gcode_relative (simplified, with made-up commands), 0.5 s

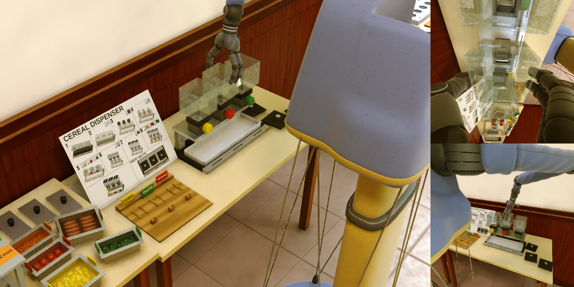R 699 -210 343, -1 27 -96, -100 1 1, 105, tips 0 -66 177, 15 62 178, -15 62 178. Base. Camera -559 1402 1522, 50 -62 -60, -78 -63 1

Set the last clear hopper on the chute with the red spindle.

G91 G1 X-0.1 Y0.4 Z-11.4 A0.0 B0.0 C0.0 S91.0
